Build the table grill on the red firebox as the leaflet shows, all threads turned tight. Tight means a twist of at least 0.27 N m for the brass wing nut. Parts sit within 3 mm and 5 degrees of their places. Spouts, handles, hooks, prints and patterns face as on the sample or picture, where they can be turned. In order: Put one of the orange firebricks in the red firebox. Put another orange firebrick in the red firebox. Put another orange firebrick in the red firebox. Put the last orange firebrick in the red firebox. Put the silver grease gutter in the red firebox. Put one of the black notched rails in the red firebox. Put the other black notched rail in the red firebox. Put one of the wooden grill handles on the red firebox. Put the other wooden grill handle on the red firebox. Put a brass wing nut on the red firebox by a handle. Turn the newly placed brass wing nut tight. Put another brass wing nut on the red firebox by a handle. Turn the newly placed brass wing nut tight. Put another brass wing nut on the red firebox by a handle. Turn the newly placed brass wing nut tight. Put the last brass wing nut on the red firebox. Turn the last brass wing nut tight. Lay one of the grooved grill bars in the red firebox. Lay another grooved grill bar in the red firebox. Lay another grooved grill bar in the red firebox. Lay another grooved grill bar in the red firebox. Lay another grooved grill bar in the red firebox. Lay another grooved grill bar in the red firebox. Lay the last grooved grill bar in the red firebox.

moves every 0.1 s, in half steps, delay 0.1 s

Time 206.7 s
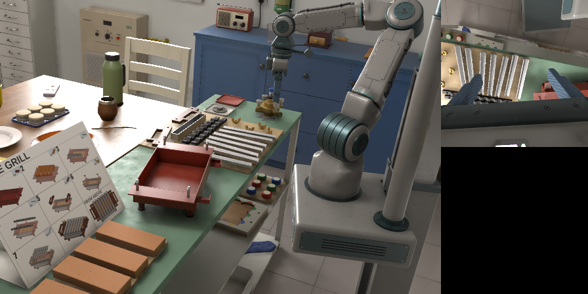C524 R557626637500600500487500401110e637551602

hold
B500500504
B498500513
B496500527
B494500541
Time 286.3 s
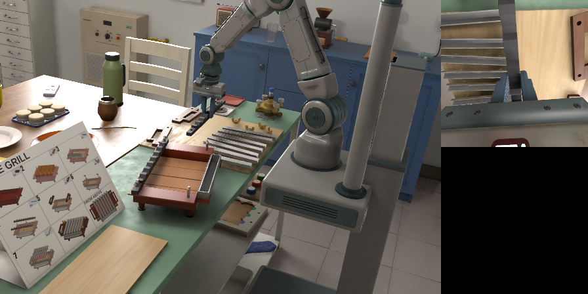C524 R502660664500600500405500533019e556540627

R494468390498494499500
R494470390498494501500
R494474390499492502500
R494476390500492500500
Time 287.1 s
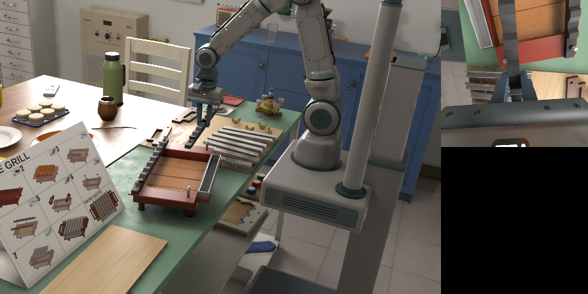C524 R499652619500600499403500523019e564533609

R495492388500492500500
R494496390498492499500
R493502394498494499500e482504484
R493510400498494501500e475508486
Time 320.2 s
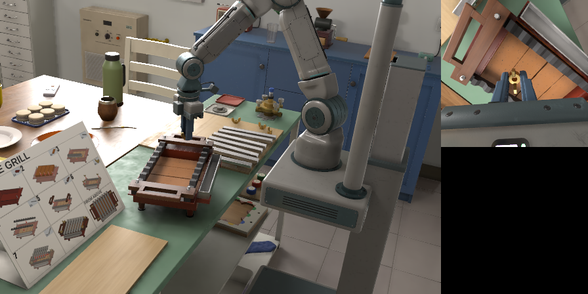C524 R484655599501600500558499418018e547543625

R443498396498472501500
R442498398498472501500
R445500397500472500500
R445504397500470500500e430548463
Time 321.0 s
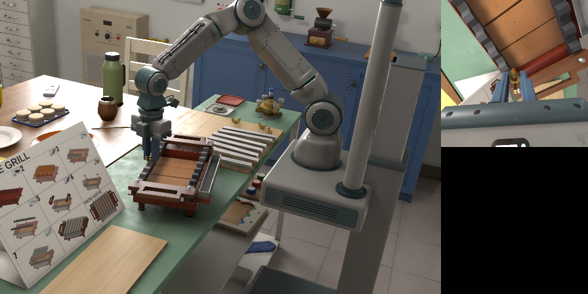C524 R460657555501600499586499449018e520562610

R474526453500486500500
R488518478
R496508493
R500500500499500502500
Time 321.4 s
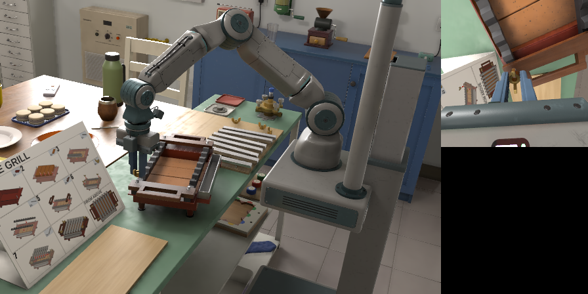C524 R457661548501600499589499455018e515567605

hold
hold
R499504502
R499510504
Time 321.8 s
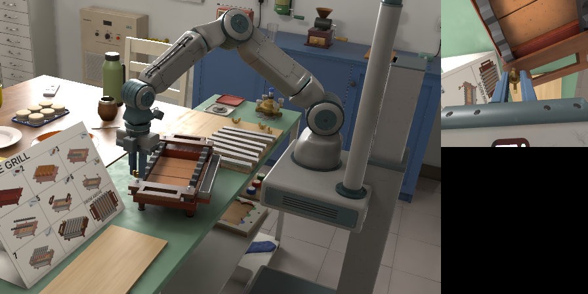C524 R457661548500600499589499455018e515567605

R501516504
R501520502
R502518501
R500514500498508499500
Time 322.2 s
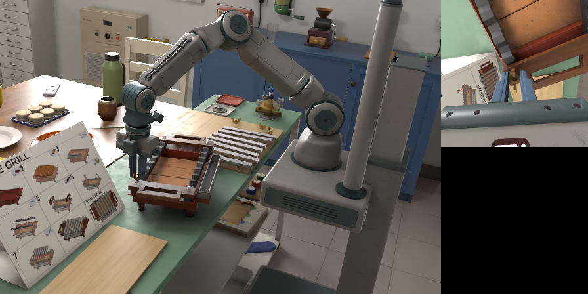C524 R457664549500600499589499455018e514568605

R500508500498546499500
R500504500500588500500
R500504500500612500500
R500504500500618500500
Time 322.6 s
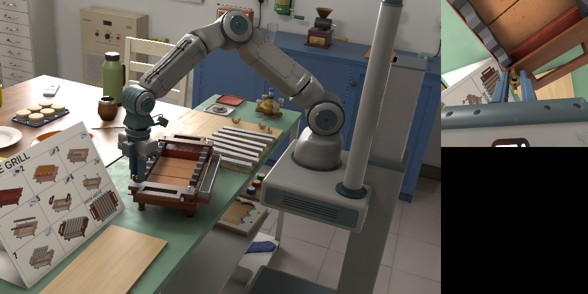C524 R457665549500600499565499424018e516566601

R500504500500618500500e513486468
R500504500500610500500
R500504500500574500500
hold
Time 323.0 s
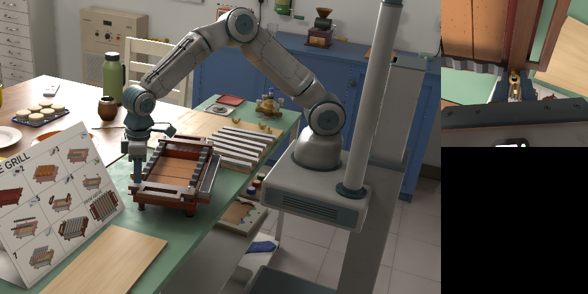C524 R457665549500600499494499400018e519563595

hold
hold
R499504502500502500526
hold
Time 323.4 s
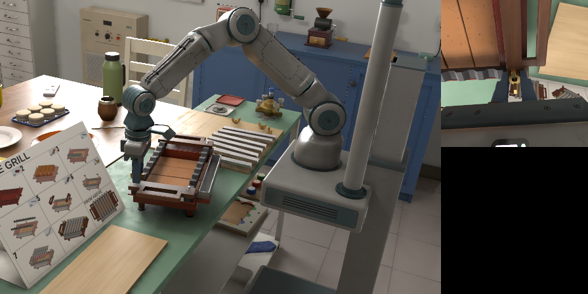C524 R457665549500600499488499401026e519563595

hold
hold
R489492509500498500500
R470480525501494498500
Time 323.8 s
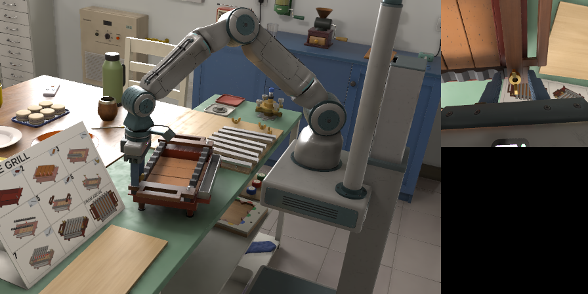C524 R456665550500600500488500401044e519563595

R465476542501492498500
R479486550500492500500
R508496544500492500500
R533500537500492500500
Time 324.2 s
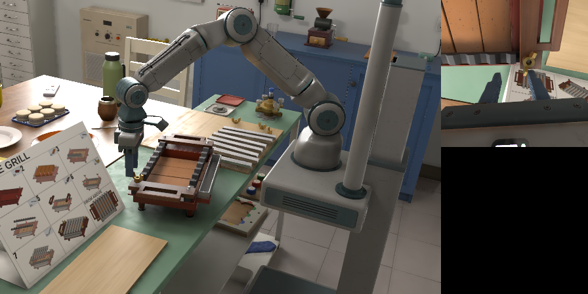C524 R453662559500600499494499400044e519563600

R549500518500490500500
R556500495500490500500
R544500471500490500500
R521500456500492500500
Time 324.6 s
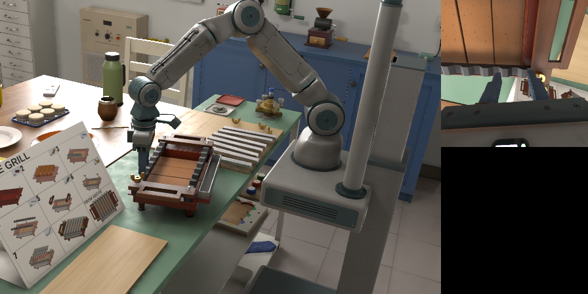C524 R462662558500600499499499400043e524557602

R491500454501492498500
R466500461501490498500
R448500479500490500500
R441502504498492501500e465538506
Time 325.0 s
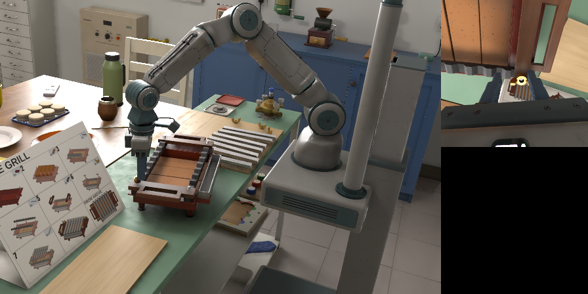C524 R457662551501600500506500400044e519562597

R451502525498492499500
R473502542500492500500
R504500545500492500500
R532500540499492502500
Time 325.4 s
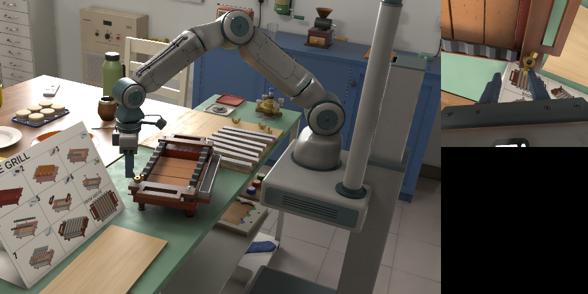C524 R451663557501600499512499401044e517565601

R549500525500490500500
R556498502502490501500
R545500475500490500500
R522500459500492500500
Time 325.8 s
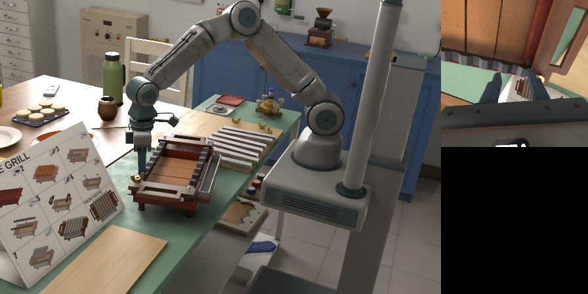C524 R460663559500600499518499402043e522559604

R495500453501492498500
R467500455501490498500
R450500473498490499500
R441502495498492501500
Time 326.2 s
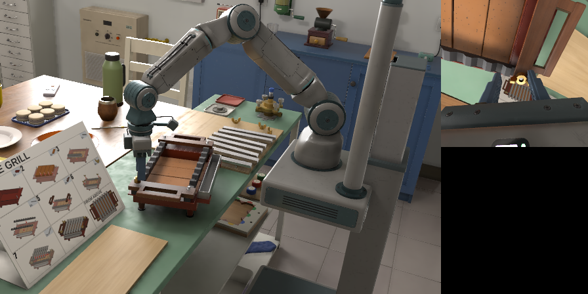C524 R456663551501600500524499403044e518564599

R451500519499492502500
R472500538500492500500
R501500546500492500500
R528500548500492500500e519476537
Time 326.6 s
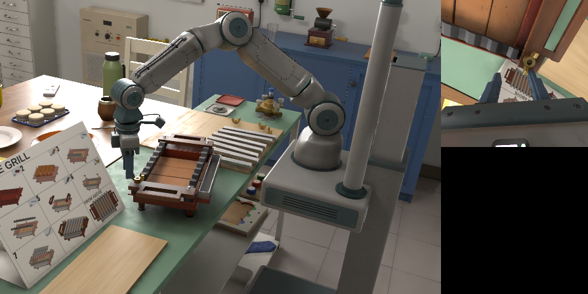C524 R450663556501600499530499405044e516566602

R547500530500492500500e527468531
R555500510502492501500e527470516
R545500480500490500500e518480497
R524500459500490500500e503496482
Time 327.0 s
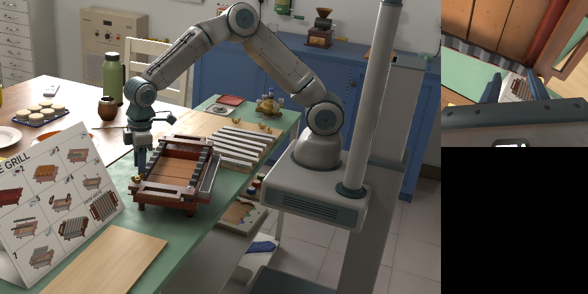C524 R459663559500600499535499406043e520561606

R497500451501490498500
R472500452501492498500
R451500467500492500500
R441502489499492502500
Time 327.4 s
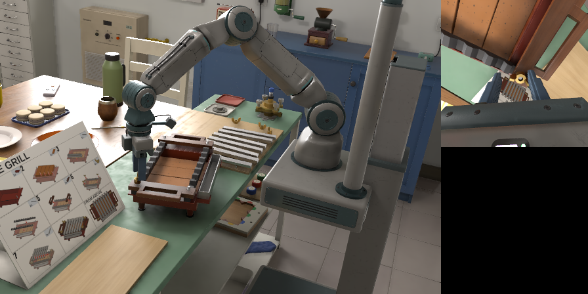C524 R455663550501600500541499409044e516565600

R468502501499492502500
R518504495
R545508488
R536514492
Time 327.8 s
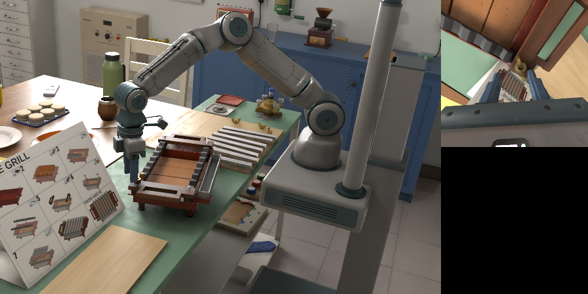C524 R455664549500600499544499410044e516566600

R515516500
hold
hold
hold
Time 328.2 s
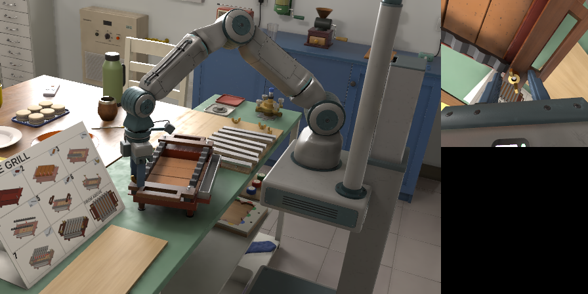C524 R457666549500600499544499410044e516565600

hold
R500500500501500498460
R500500500500500500460
R500500500500500500465
hold
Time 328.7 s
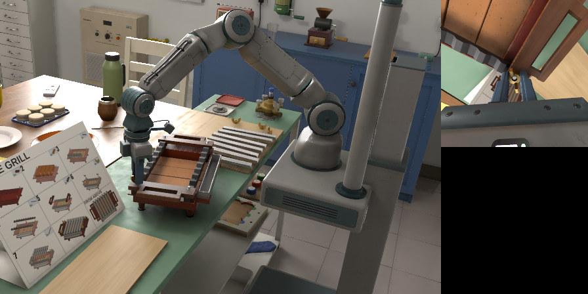C524 R457666549500600500544499410017e516565600

R500500500500524500500
R500500500500568500500
R500500500500602500500
R500500500500614500500e512488472
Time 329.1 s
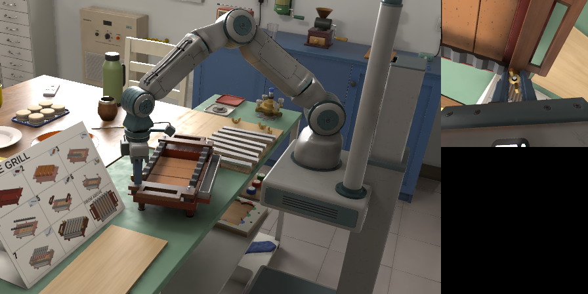C524 R457666549501600500506500400017e518564596

R500500500500614500500
R501500498500616500500
R501500498500616500500
R501500498500616500500
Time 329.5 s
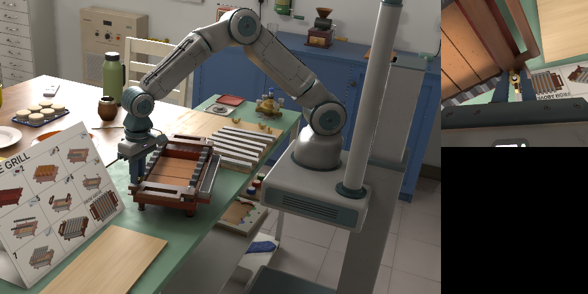C524 R457666549501600500432500427017e520562590

R498500499500616500500
R498500499500616500500
R498500499500590500500
R498500499500548500500
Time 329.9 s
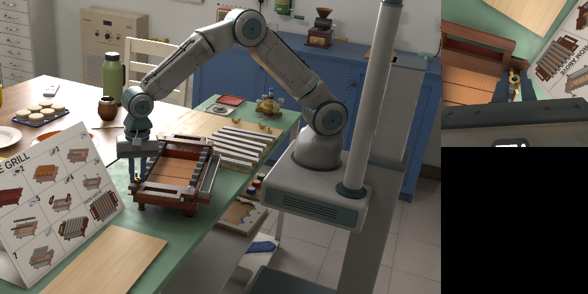C524 R457666549501600499400501497017e523560583

hold
hold
hold
R499500498500498500527
hold
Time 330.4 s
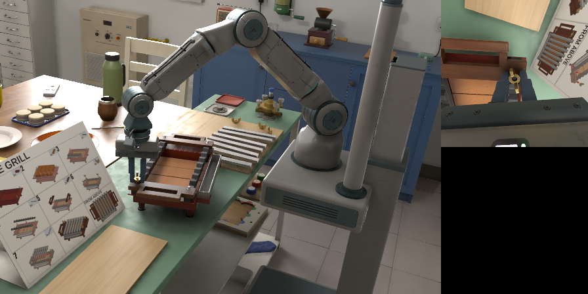C524 R457666549501600499400501500022e523560582

hold
hold
R501500502500476500500
R501500502500432500500e490504526
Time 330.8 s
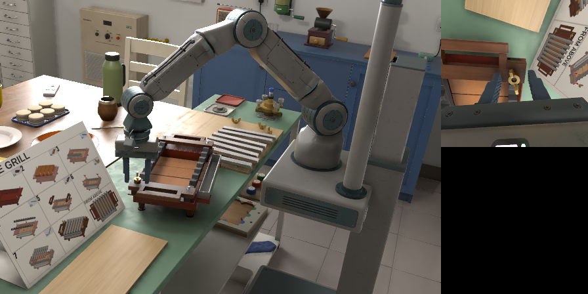C524 R457666549501600499400501494044e523560583

R501500502500396500500
R499500502500382500500
R501500498500382500500
R502500499500382500500
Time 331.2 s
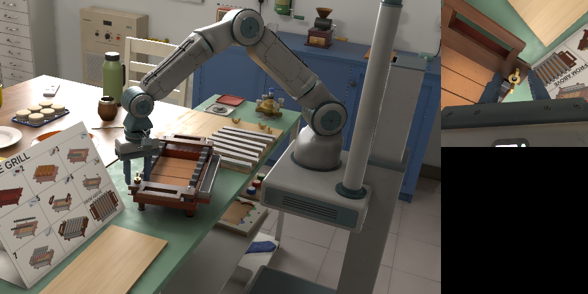C524 R457666549501600500425500434044e520562589

R502500501500382500500e484510539
R501500502500382500500
R499500502500382500500
R502500501500380500500
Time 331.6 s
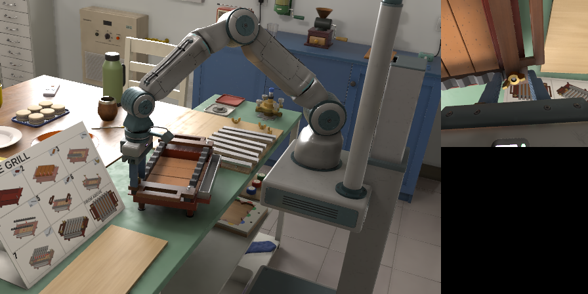C524 R457666549500600500508500400044e518564597

R502500501500380500500
R499500502500382500500e483520537
R499500502500382500500
R499500502500382500500
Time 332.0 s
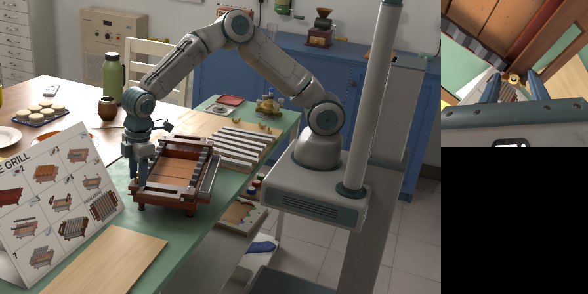C524 R457666549501600500572499431044e514568604

R502500501500382500500
R500500500500382500500e484528533
R499500502500406500500
R499500502500450500500
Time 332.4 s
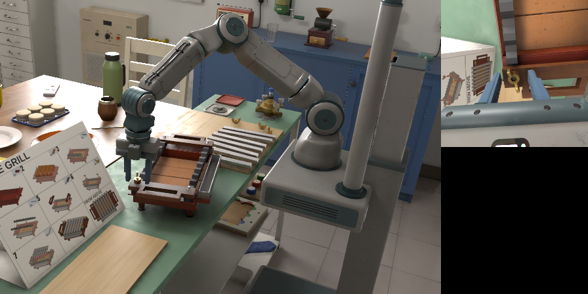C524 R457666549501600499599499511044e512573610

hold
hold
hold
R500498500500500500460
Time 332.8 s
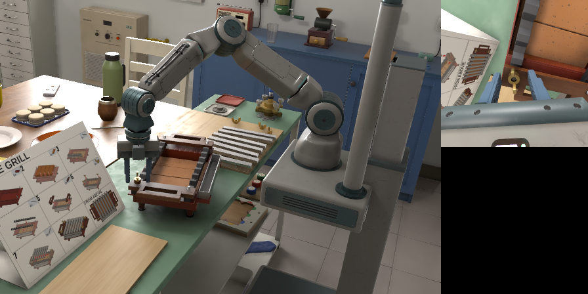C524 R457666549501600499598499518044e512573610

R500498500500500500460
R500500500500500500460
R502500501501500498482
R502500501501506498500
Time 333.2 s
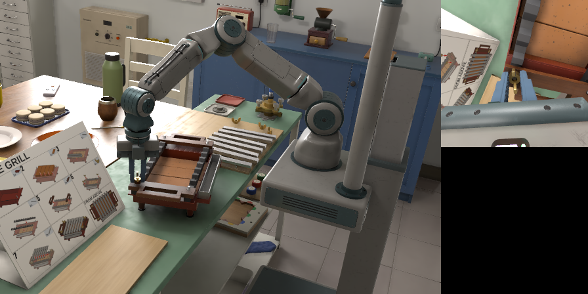C524 R457666549501600499598499518018e511573610

R502500501500536500500
R502500501500568500500
R502500499500586500500
R502500499500590500500
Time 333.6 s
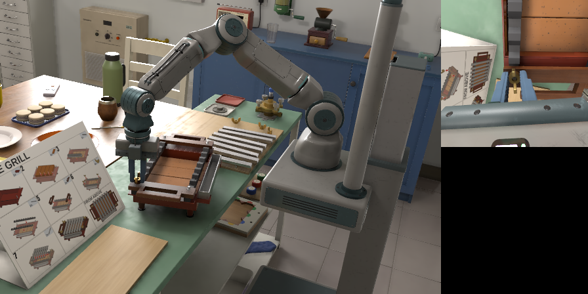C524 R457666549501600499598499480018e513570607

R502500499500590500500
R501500498500590500500e510486480
R501500498500590500500
R500500500500586500500
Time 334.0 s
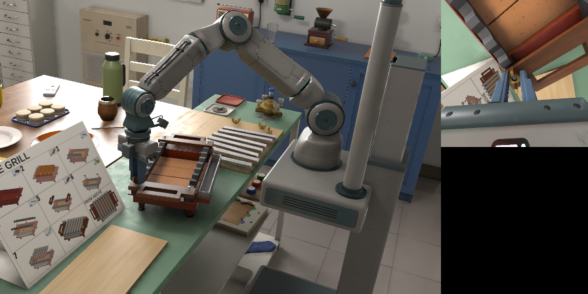C524 R457666549501600499562499421017e515567602

R500500500500556500500
hold
hold
hold
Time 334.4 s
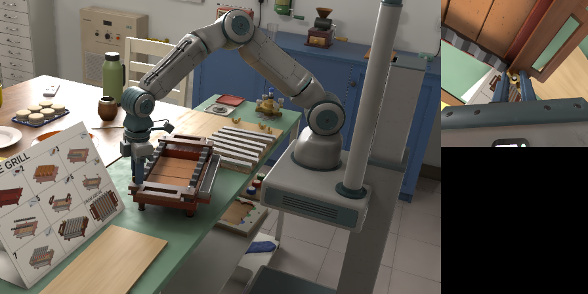C524 R457666549500600500548499412017e516566600

R502500499500528500500
R502500499500556500500
R502500499500570500500
R501500498500568500500
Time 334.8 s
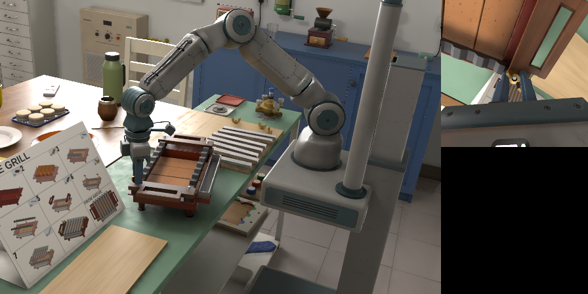C524 R457666549500600500516500401017e517564598

R501500498500546500500
hold
hold
hold
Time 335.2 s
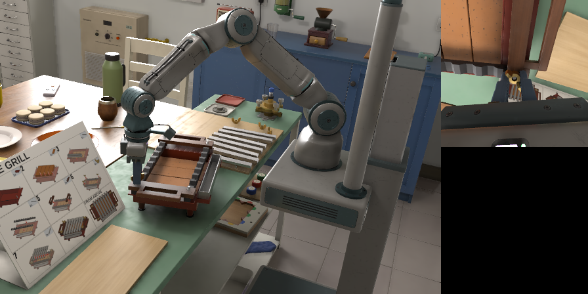C524 R457666549500600500504500400017e518564596

R501500498500506500519
hold
hold
hold
R499486502
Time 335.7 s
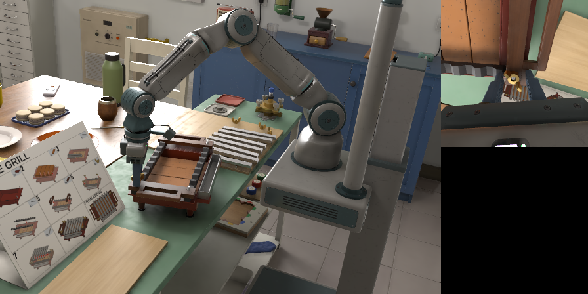C524 R457666549501600500501500400036e518564596

R500464500
R505440512
R515428534500498500500
R525436564e544452548
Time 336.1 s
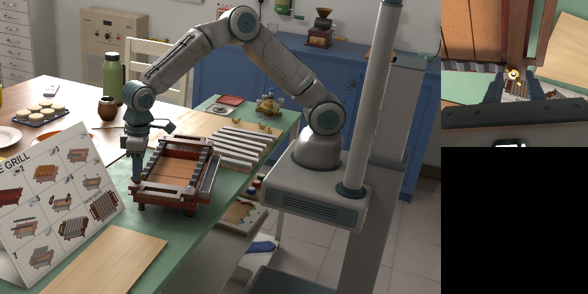C524 R457658550500600500501500400036e523558598

R536454585500498500500
R541472602500496500500
R544482606
R544488608501496498500
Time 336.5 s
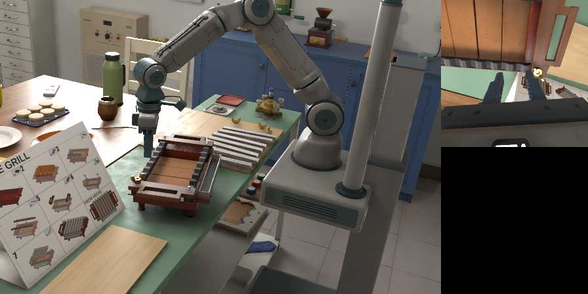C524 R465649567500600499504499400036e534548609

R542492606
R544494606501496498500
R544496606500496500500
R544496608500496500500
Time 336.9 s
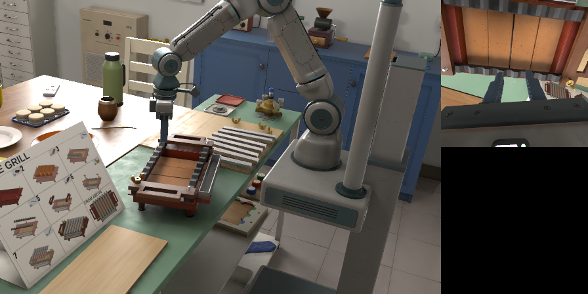C524 R473648589500600499506499400036e545542617

R542498606e552482536
R544500606500496500500
R544502608
R544502606501496498500
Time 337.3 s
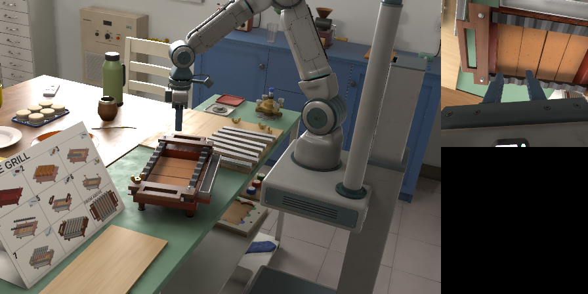C524 R483647613500600499509499400036e556539623

R544504606
R544506606500496500500
R544506608500496500500
R544508606
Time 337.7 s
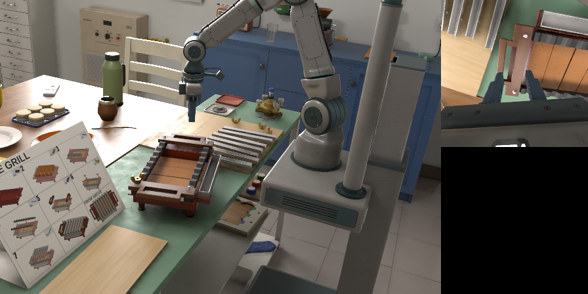C524 R491648632500600499511499401036e563537628

R542510606501498498500
R542510606500496500500
R544510608502496501500
R544512606502496501500e521510543
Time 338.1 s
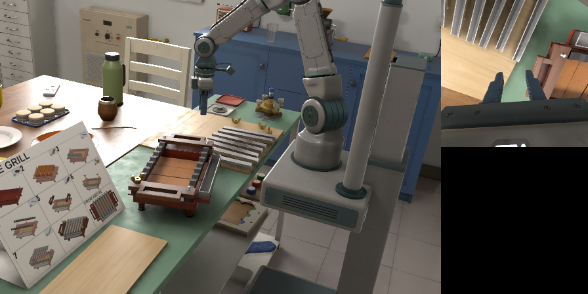C524 R500650654500600498513498401036e567538634

R543514604
R544516606500496500500
R544516606
R544518606500496500500
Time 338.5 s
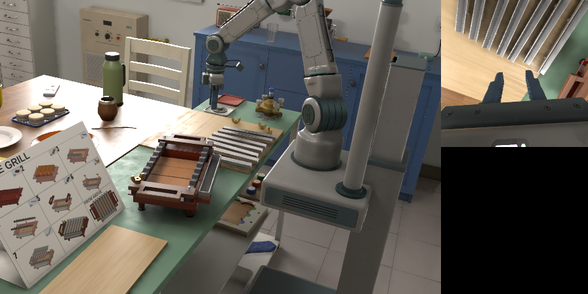C524 R510653678500600499516499401036e571541644

R542520606
R542524606502498501500
R543526604502496499500
R543528602
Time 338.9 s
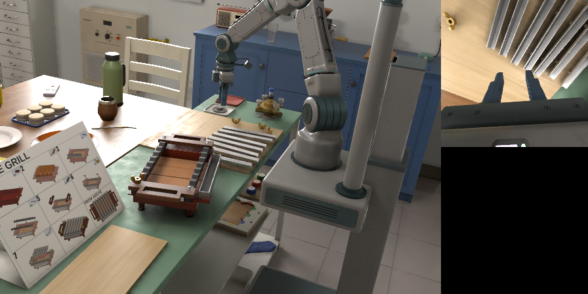C524 R517658696499600499518499402036e574547655

R541532602500496500500e520544562
R541538602e521550564
R540544599500498500500
R536552592500498500500
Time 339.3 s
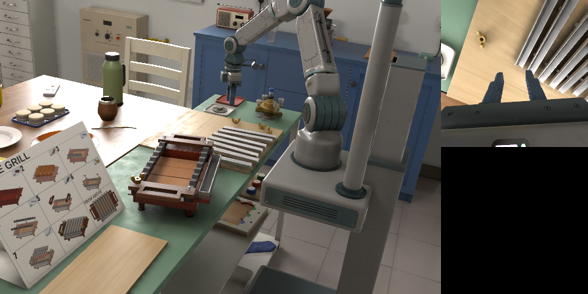C524 R526665717500600498520499402036e578557668

R532560582502496501500
R527564564
R517562540
R507546519
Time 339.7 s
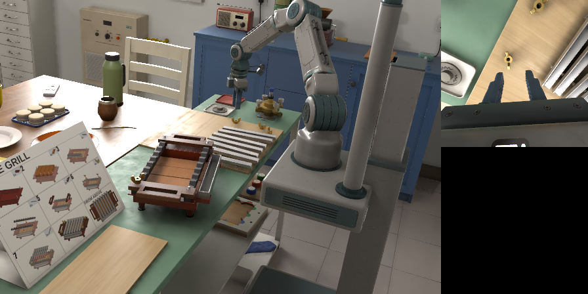C524 R533678733499600499522499402036e578568678

hold
hold
hold
hold
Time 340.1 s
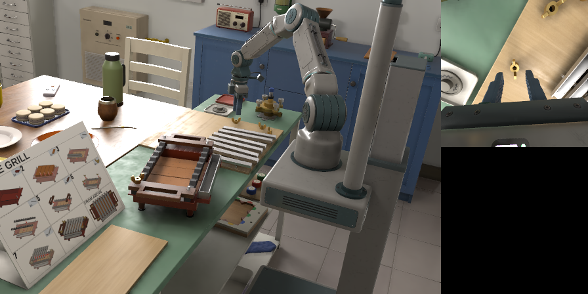C524 R533681734499600499522499402036e578570679

R500514500500500500495
R500528500
R500540500
R500540500
